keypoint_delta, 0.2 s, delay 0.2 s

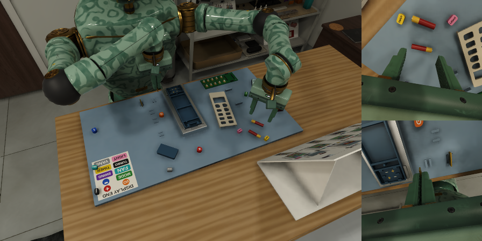R -85 579 632, 0 100 0, -93 0 -37, 3. L 275 600 513, 0 100 0, -85 0 53, 54. Base. Camera 1468, 0 78 63, 100 0 0

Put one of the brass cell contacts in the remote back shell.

R572499527496500498505500501 L500500500 B500500500
